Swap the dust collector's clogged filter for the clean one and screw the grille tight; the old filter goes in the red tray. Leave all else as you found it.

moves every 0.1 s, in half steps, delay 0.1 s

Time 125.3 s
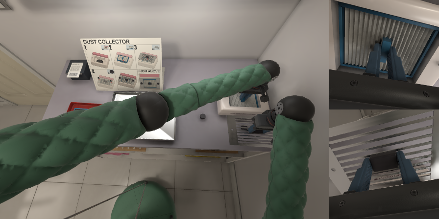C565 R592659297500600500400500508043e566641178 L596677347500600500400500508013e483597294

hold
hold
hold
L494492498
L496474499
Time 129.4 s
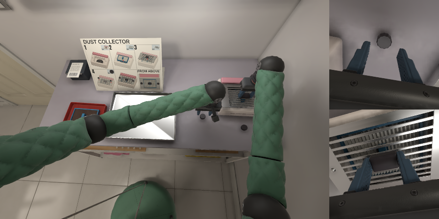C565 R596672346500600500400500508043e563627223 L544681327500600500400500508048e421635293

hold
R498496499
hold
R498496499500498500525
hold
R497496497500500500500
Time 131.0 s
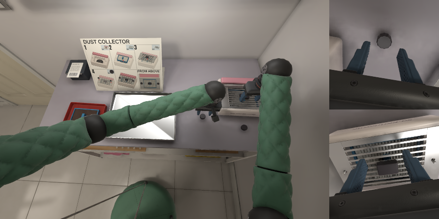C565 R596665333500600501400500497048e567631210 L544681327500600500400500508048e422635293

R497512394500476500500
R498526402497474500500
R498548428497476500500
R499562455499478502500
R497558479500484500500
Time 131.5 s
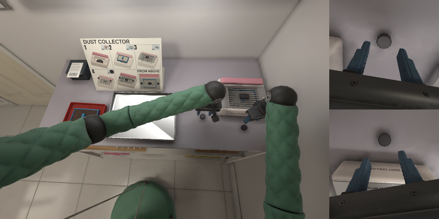C565 R596675311500600500403500475048e571636188 L544681327500600500400500508048e421635293

R496542492500490500500
R497520497500494500500
hold
hold
hold
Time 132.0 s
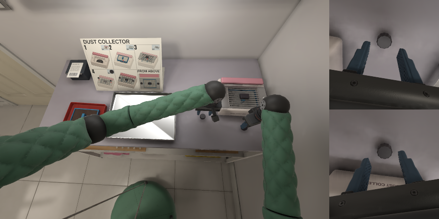C565 R596681310500600500405500470048e571636186 L544681327500600500400500508048e421635293

R496512499 L497512497
R496526499 L497528497
R496532499e486506514 L498534499
R497530500 L498530499
R496528499 L498528499e512496502
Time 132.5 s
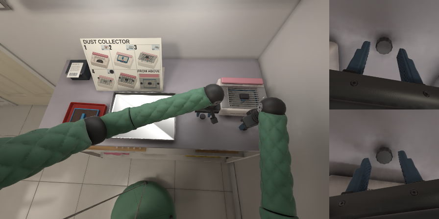C565 R596688310500600500405500470048e569637186 L544688327500600500400500508048e422636292

R498522499 L497524497
R498510499 L497510500
L497502497
R498496499
R498496499500500500460 L498498499500500500460
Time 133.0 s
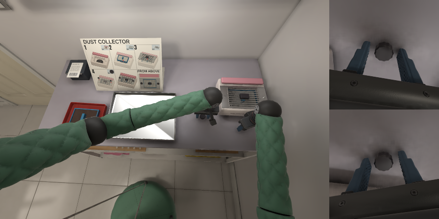C565 R596692310500600500405500470048e568638186 L544692327500600500400500508048e421636291

R498496499500500500460 L498496499500500500460
R498496499500500500460 L498496499500500500460
R498496499500500500460 L497498500500500500460
R497496500500500500490 L497498500500500500490
R497496500501500498490 L497498500500500500490
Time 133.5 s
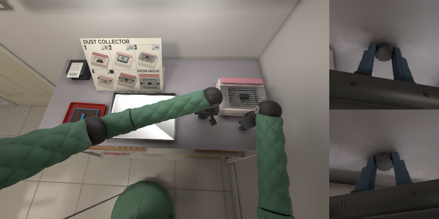C565 R596692310500600500405500470028e568638186 L544692327500600500400500508028e422636291

R497496500501500498490 L497498500500500500490
hold
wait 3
R498478499 L497482497
R498456499500498500500 L497462497500498500500
R498432499500488500500 L498440499500486500500
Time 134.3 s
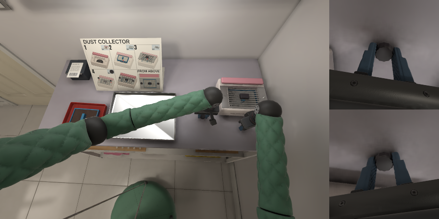C565 R596689310500600501405501470028e569637186 L544690327500600500400500508028e422636292

R497416500500478500500 L500424500500470500500
R505416512499474502500 L508416506500464500500
R518418525499474502500 L520416517500460500500e547484506
R534428549500472500500 L543430536500456500500e574472512
R548444568500472500500 L564446551500456500500e595460511
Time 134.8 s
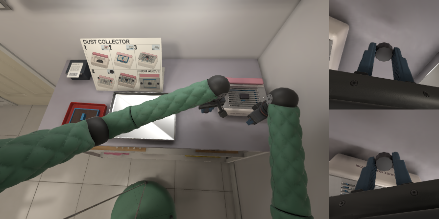C565 R599669314500600500413500451028e579630192 L547670330500600500402500478028e430634292

R557454581500472500500 L580458564500456500500e609448513
R557464581500472500500 L580472564503458500500e608442514
R557468579501472498500 L570482553503464500500
R554470576503474497500 L559486544501468498500
R541486557501478498500 L535500527501476498500
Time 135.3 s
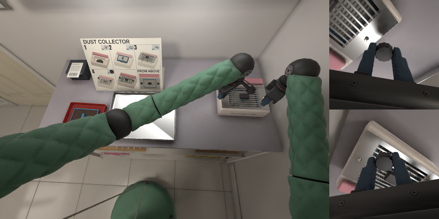C565 R615659336499600500429499429028e586614214 L568663346499600499418499443028e454621294

R531500544501480498500 L516510516503482500500
R515522523501484498500 L502522504503490500500
R504534508501486498500 L497522500501494498500
R498536499501492498500 L497514500
R497528497501496498500
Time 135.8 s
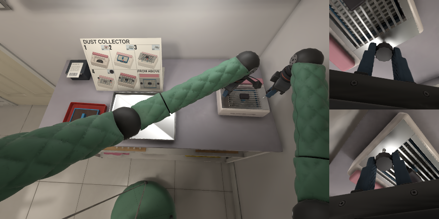C565 R621664344500600500442500419028e586610221 L572667348500600500426500433028e458620292

R497514497
hold
hold
hold
hold
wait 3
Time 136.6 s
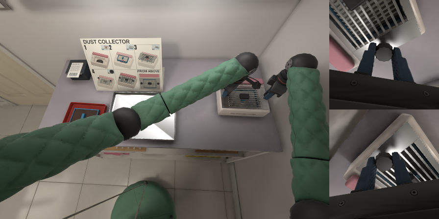C565 R622668344500600500443500418028e586611221 L572668349500600500426500433028e458620292

R496498499 L497500497
R496502499 L497502497
R496506499 L497506497
R497508500 L497508497
R497510500 L496512499
R498510499 L497510500
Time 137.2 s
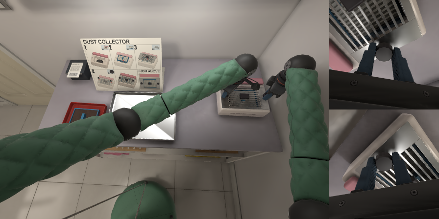C565 R621670344500600500443500418028e585611222 L572670348500600500426500433028e458621292

R497510497 L498508499
hold
hold
R496498499
R494490501
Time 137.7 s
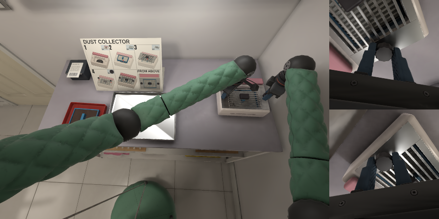C565 R621670344500600500443501418028e585611222 L572671349500600500426500433028e458620292

R496488502
hold
hold
hold
R497496497
R496500499
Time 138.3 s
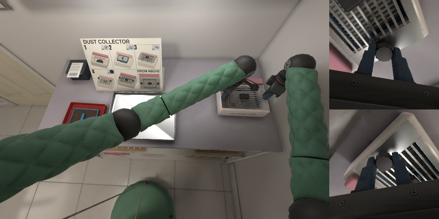C565 R621669345500600500443500418028e585611222 L572671349500600500426500433028e458621292

R496504499
R496506499
R497506497
R497508497
hold
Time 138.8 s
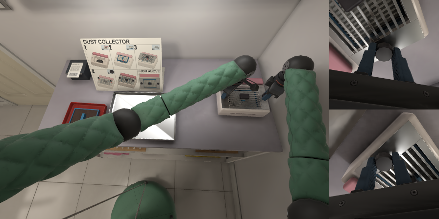C565 R621671345501600500443501418028e584611222 L572671349500600500426500433028e458621292

hold
R496496499
hold
R496496499500508500500 L498498499500508500500
R496496499500550500500 L498498499500550500500
R496496499500594500500 L498498499500596500500e498468543
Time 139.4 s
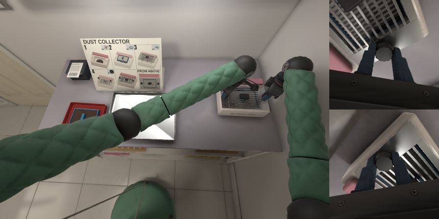C565 R621671345501600500437501423028e583612222 L572671348500600500421500439028e457620293

R494496501500614500500 L496498499500614500500
R493496499502618501500 L496498499500618500500
R493496499502620501500 L496498499500620500500
R493496499500622500500 L496498499500620500500e503458544
R493496499502620501500 L496498499500618500500
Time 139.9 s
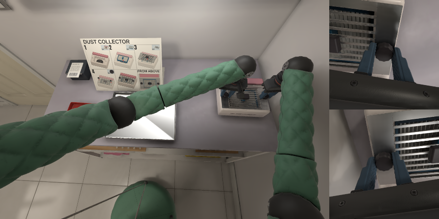C565 R621671345500600500402500518028e573619226 L572671348500600500408500540028e452614305

R493496502502620501500 L496498499500620500500
R493496502500618500500 L497498500500618500500
R493496502502620501500 L497498500500620500500
R493496502502618501500 L496498502500618500500
R493496502502618501500 L496498502500616500500e514460527
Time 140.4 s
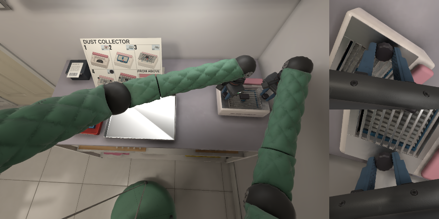C565 R621672345500600500473500596028e560623232 L572671348500600500496500600028e449606314

R493496502502614501500 L496498502501614498500
R495496503500614500500 L496498502501614498500
R495496503501614498500 L496498502502612501500
R495496503503616500500 L497498500503614500500
R496496502503614500500 L497498500501612498500
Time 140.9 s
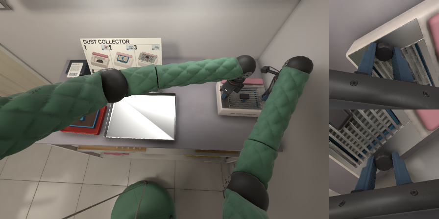C565 R621672345500600499572500570028e547624241 L572672349500600500586500551028e449598321

R496496502501614498500 L497498500500614500500e521466512
R496496502501614498500 L497498500501614498500
R496496502501616498500 L499498502501614498500
R496496502501590498512e488476534 L497498503501588498512
R496496502503544500500 L496498502501542498500
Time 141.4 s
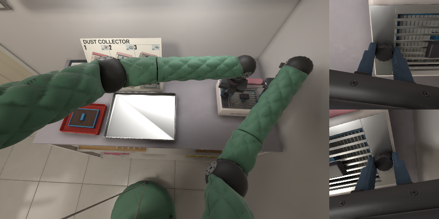C565 R621672345500600499596500473028e537621249 L572672349500600499587500451028e449591326

hold
hold
hold
hold
R497494497500474500500 L500494497500474500500
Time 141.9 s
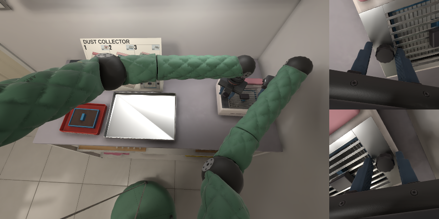C565 R621672345500600500593500462040e536622249 L572672349500600500582500443040e449591326

R498494499498430499500 L500496497500430500500
R500496497498398499500 L497498497500398500500e519518477
R500496497500388500500 L496498499500388500500
R498496499502386501500 L497496497500386500500
R497496497502386501500 L497496497500386500500
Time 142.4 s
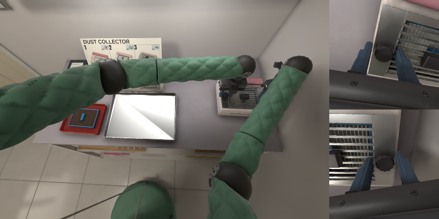C565 R621671345501600500593500538040e545624242 L572672349500600500599500516040e449597322

R498496496500386500500e559486482 L496496499500386500500
R497496497500390500500 L497496497500388500500
R500496497500388500500 L497498497500386500500e523518472
R498496499500386500500 L498498499500386500500
R498496499500386500500 L497496500500386500500
